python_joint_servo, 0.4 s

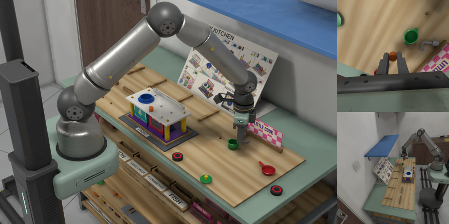R joints 36 40 9 99 -9 41 31, 513 -263 97, 1 0 -100, 80 60 0, 17. Torso joints 549. Base. Camera -540 -1154 1094, 53 65 -55, 77 -64 0
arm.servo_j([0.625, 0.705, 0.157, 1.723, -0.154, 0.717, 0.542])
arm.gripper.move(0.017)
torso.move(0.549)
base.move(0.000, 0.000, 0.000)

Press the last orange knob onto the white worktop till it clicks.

arm.servo_j([0.598, 0.508, 0.262, 2.020, -0.206, 0.640, 0.393])
arm.gripper.move(0.000)
